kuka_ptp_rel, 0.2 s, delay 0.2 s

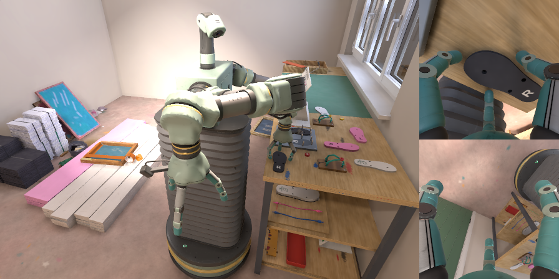R joints 111 22 72 112 32 112 -83, 165 -589 277, 0 0 -100, 0 100 0, 142, tips 0 -82 147, 71 41 147, -71 41 147. L joints 73 26 -93 121 -144 108 36, 371 71 17, 0 0 -100, 90 -43 0, 92, tips 0 54 147, 47 -27 147, -47 -27 147. Torso joints 326. Base. Camera 342 -974 709, -27 81 -52, 95 30 -3

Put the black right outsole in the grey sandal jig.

R: PTP_REL {A1 -0.03, A2 -0.05, A3 0.01, A4 -0.02, A5 -0.01, A6 0.03, A7 0.05}
L: PTP_REL {A1 0.11, A2 -0.02, A3 0.07, A4 -0.10, A5 0.16, A6 0.02, A7 -0.10}
L: GRIP(63.9)
L: SET_thumb({thumb_x 0.0, thumb_y -3.2, thumb_z 0.1})
L: SET_index({index_x -1.8, index_y 1.1, index_z -0.1})
L: SET_middle({middle_x 2.2, middle_y 1.2, middle_z -0.3})
